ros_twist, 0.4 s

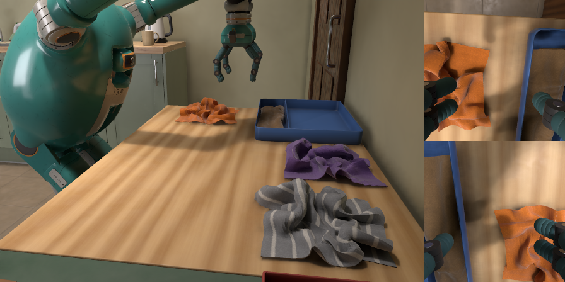R 526 -60 155, 1 0 -100, -100 0 -1, 77, tips 0 -48 146, 12 46 147, -12 46 147. L 527 105 156, 1 0 -100, 100 0 1, 72, tips 0 46 146, 12 -44 147, -12 -43 146. Base. Camera 635 -1124 318, -16 93 -32, 99 17 -1

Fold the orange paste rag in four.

right_twist: {linear: {x: -0.094, y: 0.017, z: 0.012}, angular: {x: 0.00, y: 0.00, z: 0.00}}
right_gripper: {position: 0.067}
right_thumb: {thumb_x: 0.000, thumb_y: 0.011, thumb_z: 0.000}
right_index: {index_x: 0.000, index_y: -0.009, index_z: 0.000}
right_middle: {middle_x: 0.000, middle_y: -0.010, middle_z: 0.000}
left_twist: {linear: {x: -0.093, y: 0.036, z: 0.012}, angular: {x: 0.00, y: 0.00, z: 0.00}}
left_gripper: {position: 0.064}
left_thumb: {thumb_x: 0.000, thumb_y: 0.004, thumb_z: 0.000}
left_index: {index_x: 0.000, index_y: -0.004, index_z: 0.000}
left_middle: {middle_x: 0.000, middle_y: -0.006, middle_z: 0.000}
cmd_vel: {linear: {x: 0.000, y: 0.000}, angular: {z: 0.000}}
